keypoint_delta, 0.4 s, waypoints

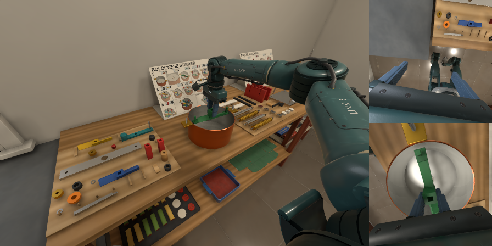R 127 348 560, 1 100 0, -44 0 90, 27. L -333 166 50, 0 100 0, 91 0 41, 110. Base. Head -24 36. Camera 477, 0 59 81, 100 0 0

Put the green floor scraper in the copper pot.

R501558501494499510504499490 L500500500 B500500500 E499500
